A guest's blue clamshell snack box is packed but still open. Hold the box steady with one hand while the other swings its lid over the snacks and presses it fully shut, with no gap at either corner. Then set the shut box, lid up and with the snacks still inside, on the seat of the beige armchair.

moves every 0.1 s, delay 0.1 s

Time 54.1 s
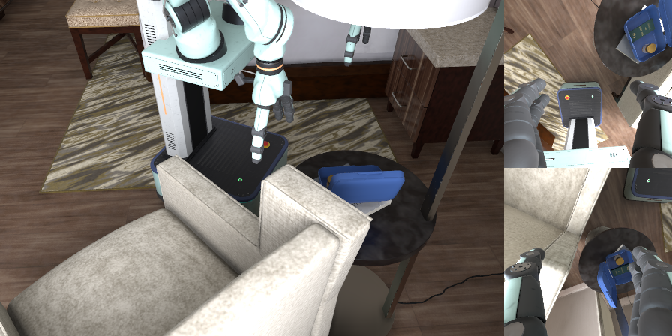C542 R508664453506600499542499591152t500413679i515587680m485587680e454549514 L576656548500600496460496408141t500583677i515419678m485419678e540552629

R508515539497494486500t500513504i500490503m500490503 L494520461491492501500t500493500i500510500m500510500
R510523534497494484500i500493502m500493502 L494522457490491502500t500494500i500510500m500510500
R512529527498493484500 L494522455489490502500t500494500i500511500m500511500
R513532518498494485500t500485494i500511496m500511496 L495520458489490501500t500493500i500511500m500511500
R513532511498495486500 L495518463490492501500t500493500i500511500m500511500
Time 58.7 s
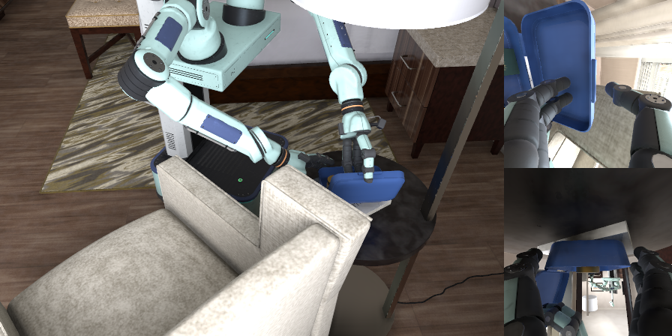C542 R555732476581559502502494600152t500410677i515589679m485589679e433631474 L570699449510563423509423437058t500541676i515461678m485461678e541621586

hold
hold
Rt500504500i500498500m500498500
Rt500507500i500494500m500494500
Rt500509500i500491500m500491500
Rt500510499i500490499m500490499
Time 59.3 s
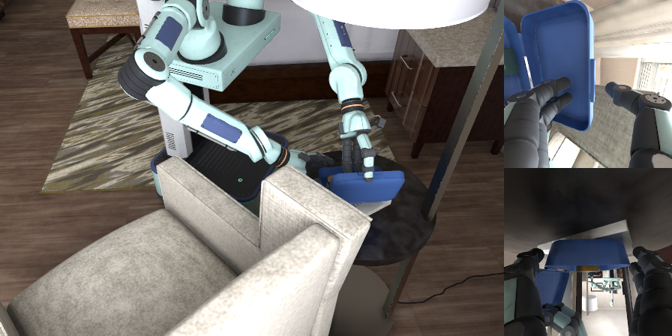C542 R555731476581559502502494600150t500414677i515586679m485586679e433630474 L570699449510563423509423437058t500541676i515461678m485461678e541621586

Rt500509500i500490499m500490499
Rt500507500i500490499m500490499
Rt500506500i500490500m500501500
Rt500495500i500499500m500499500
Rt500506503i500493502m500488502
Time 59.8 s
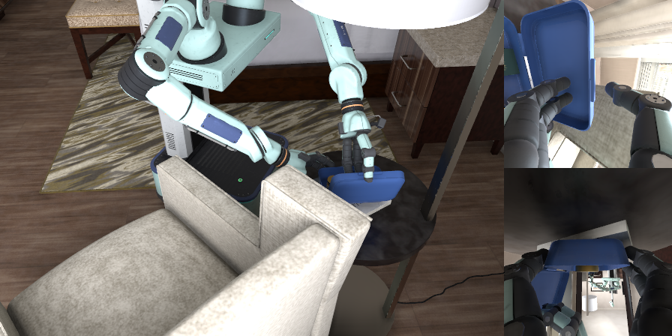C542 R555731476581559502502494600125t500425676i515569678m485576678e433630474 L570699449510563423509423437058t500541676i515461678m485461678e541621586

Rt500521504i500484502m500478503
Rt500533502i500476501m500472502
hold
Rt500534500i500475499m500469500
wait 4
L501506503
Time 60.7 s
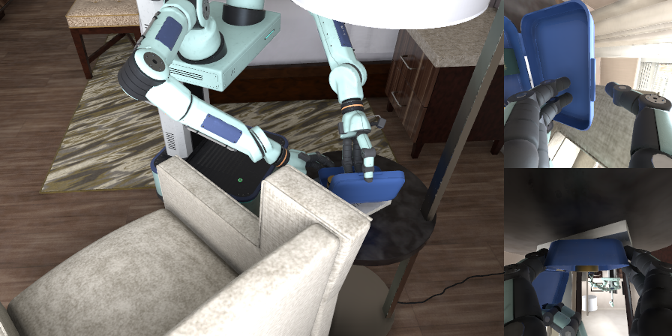C542 R555731476581559502502494600121t500425677i515566679m485572678e433630474 L570699449510563423509423437058t500541676i515461678m485461678e541621586

L501512503
L500518505501501499500
L500518509503501499500
L500509518508501501500
L501496528513502502500
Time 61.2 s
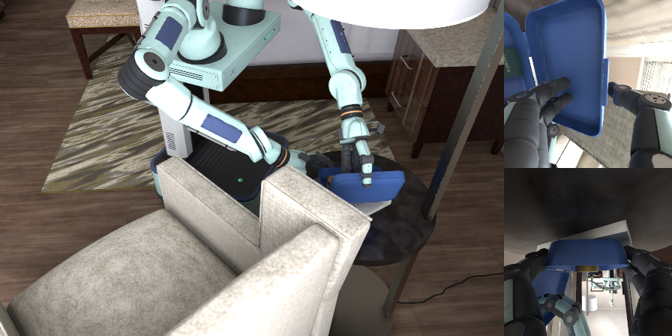C542 R555731476581559502502494600121t500425677i515566679m485572678e433630474 L570706451510566425508425434059t500543676i515461678m485461678e540624585

L503492536516503501500t500497500
L505495540516503501500
L507498539515503501500t500497500
L510501537513503501500t500499500
L510510535510502501500
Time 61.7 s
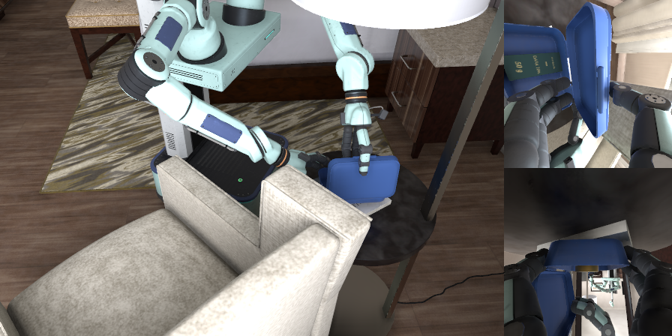C542 R555731476581559502502494600121t500425677i515566679m485572678e433630474 L571703467505582443506442418058t500541676i515461678m485461678e541611587

L509517532508501501500
L505521528507500501500
L502521524505500500500
L500521522504500500500
L500519521504500500500
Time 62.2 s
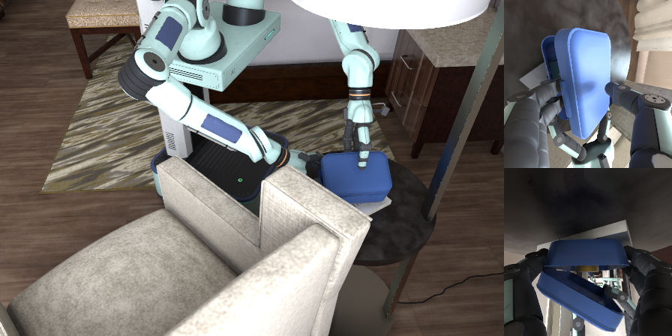C542 R555731476581559502502494600121t500425677i515566679m485572678e433630474 L574712483503589455505455411057t500541676i515461678m485461678e545607590

L499513522506500500500
L499506524509500501500
L499501525511500501500
L499501523512500501500
L499505516508500500500
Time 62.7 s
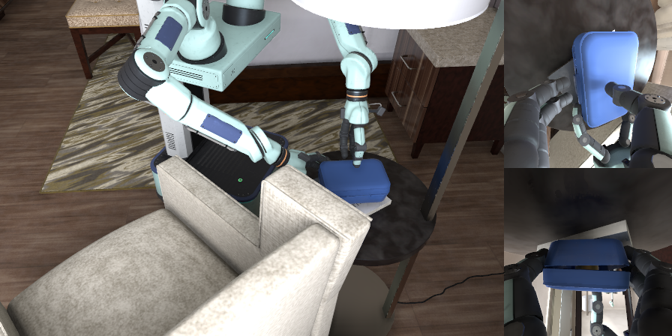C542 R555731476581559502502494600121t500425677i515566679m485572678e433630474 L574717495502595468505468405057t500541676i515461678m485461678e543605590

L499510508504500500500
L500513504
L500515503
L500518503t500501501
L500520504
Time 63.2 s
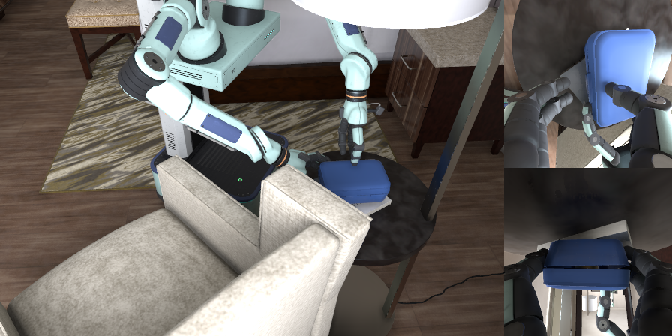C542 R555731476581559502502494600121t500425677i515566679m485572678e433631474 L573719497502596472505472404057t500540675i515461678m485461678e542606589

hold
L500517504t500503502
hold
Lt500504503
Rt500526502i500482501m500478502 L500516504
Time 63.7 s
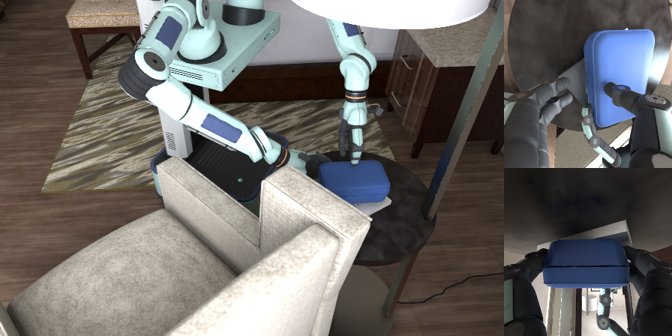C542 R555731476581559502502494600121t500425677i515565679m485572678e433631474 L573720497502595470505470405056t500539675i515461678m485461678e543606590

Rt500509501i500494500m500493501 L500511505t500505503
Rt500499500i500501500m500501500 L500504507
L500491511t500505502e492502495
Ri500501500m500501500 L501477517
Rt500500501 L505470528t500499500
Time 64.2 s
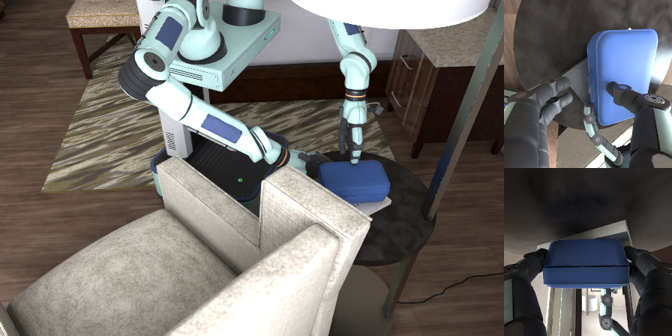C542 R555731476581559502502494600126t500422677i515567678m485574678e433630474 L573717500501596473505473404061t500544678i515461678m485461678e544600592

Rt500498500i500503500m500502500 L507474540t500497499
R502499502500500501500t500495500i500509500m500506500 L509478547
R503497502499499503500t500492499i500514500m500509500 L509480549t500498499
R505493502498498506500t500492499i500514499m500510500 L509481550
R507490502498497509500t500492500i500512500m500510501 L510481550
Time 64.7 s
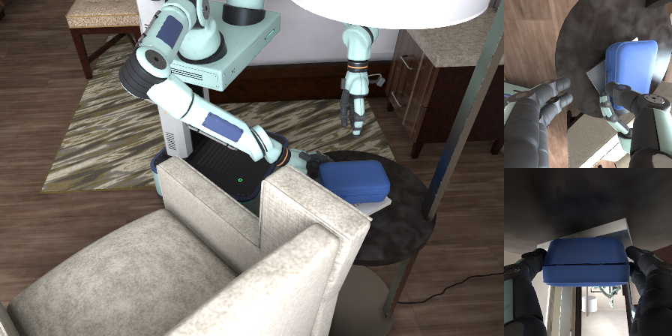C542 R555731476580560503501494600139t500417677i515576679m485580678e435628474 L576704519502596473505473404058t500542677i515461678m485461678e547582604

R511488502497496512500t500496501i500509500m500507500 L509483545e502476522
R513487502497495513500t500496500 L507486538e501482518
R516491502498496514500i500502500 L505491527
R518497502498497513500t500499500 L503494518
R521501502498498512500 L501497511
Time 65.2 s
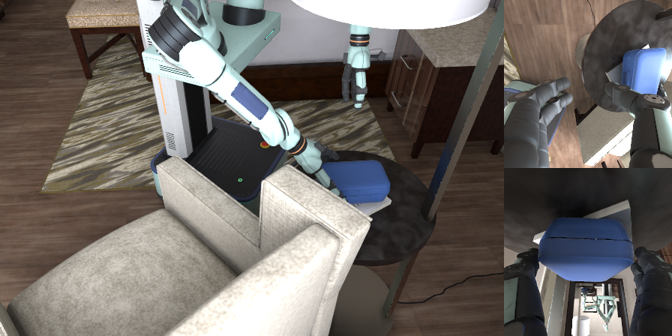C542 R561725476564576505494499600152t500408676i515590678m485590678e464601479 L580695541502596473505473404058t500541677i515461678m485461678e551567621

R522506503498499511500
R522508503499500510500
R517507502499500508500
R511504502499500505500
R505502502
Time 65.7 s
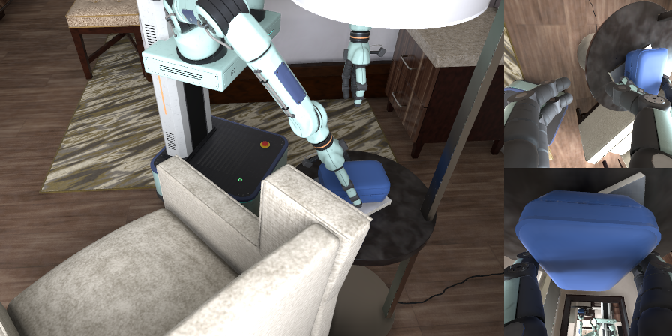C542 R570728477552585504493500600152t500408677i515591678m485590678e483596487 L580695542501597474505474404058t500541677i515461678m485461678e551566621

hold
hold
hold
hold
hold
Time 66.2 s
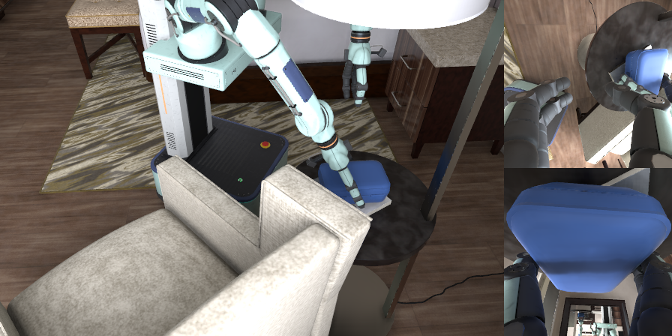C542 R572728477550586504493500600152t500408677i515591678m485590678e485596487 L581695542501597474505474404058t500541677i515461678m485461678e550566621

R498500502 L498500500
R497500502 L498500500
L498500501
hold
hold
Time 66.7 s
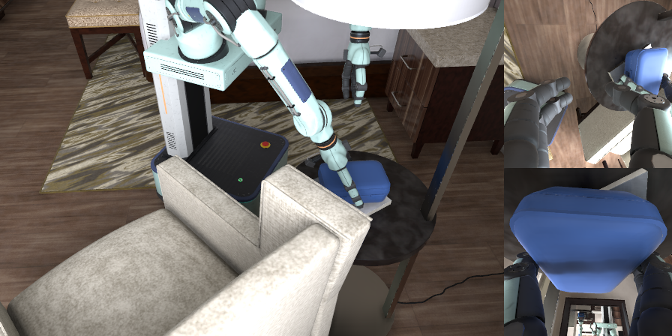C542 R571728477550586504493500600152t500408677i515591678m485590678e484596487 L580695542501597474505474404058t500541677i515461678m485461678e550566620

hold
Rt500503500i500496500m500496500
R501501502t500507500i500493500m500492500
Rt500509500i500491500m500490500
Rt500510500i500490500m500490500
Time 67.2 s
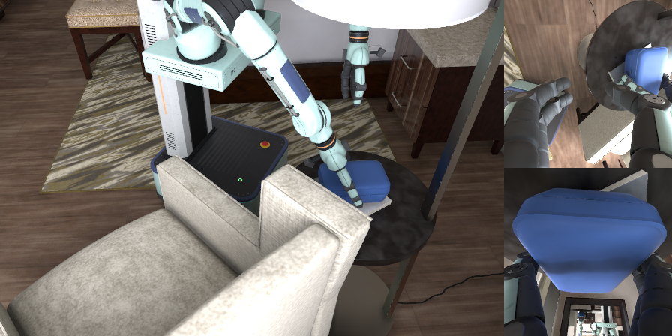C542 R571728477551586504493500600148t500414677i515585679m485584678e485596488 L580694542502597474505474404058t500541677i515461678m485461678e551566621

Rt500509500i500490500m500490500
Rt500508500i500489500m500490500
Rt500501500i500495500m500502500
Rt500507503i500496501m500492502
Rt500521504i500488502m500481503
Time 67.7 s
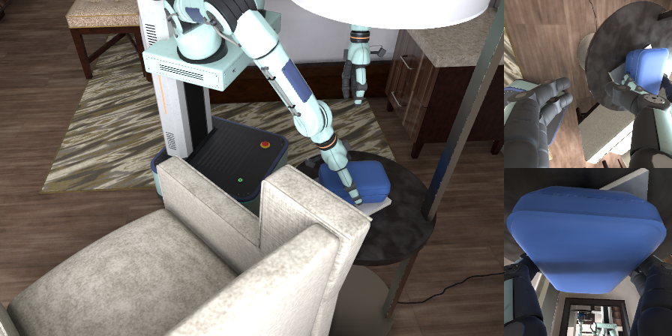C542 R571728477550586503493500600132t500421677i515573678m485577678e485596488 L580695542501597474506474404058t500541677i515461678m485461678e551566621

Rt500532504i500479503m500472503
R499497502
R498492502t500535501i500477501m500469501
R496482503
R492471503t500534501
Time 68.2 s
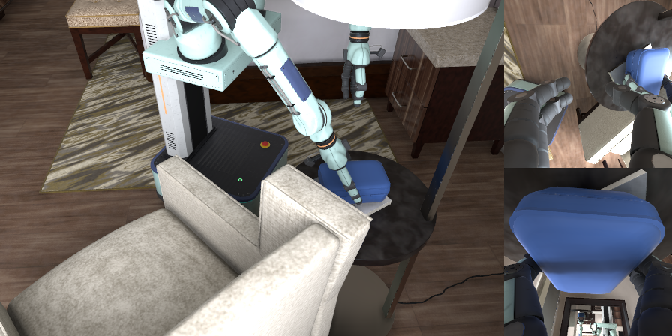C542 R571727477550586503493500600127t500423678i515570679m485575678e485594488 L580695542501597474505474404058t500541677i515461678m485461678e550566621

R481468504500503500500i500480502
R465477506500506501500
R453488508500508501500
R448495508500509500500
R446498508500509500500
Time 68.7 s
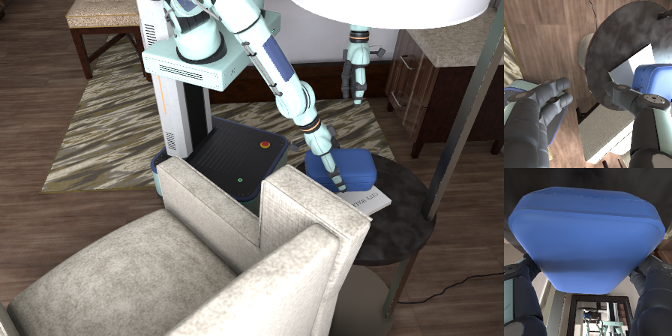C542 R554715478550586498503500600126t500423677i515569678m485574678e472577492 L580695542501597474505474404058t500541677i515461678m485461678e551566621

R445499508501509500500
R445499508501510500500e453498494
R445499508500510501500e453499496
R446499509500510501500e454500498
R446499508500510500500
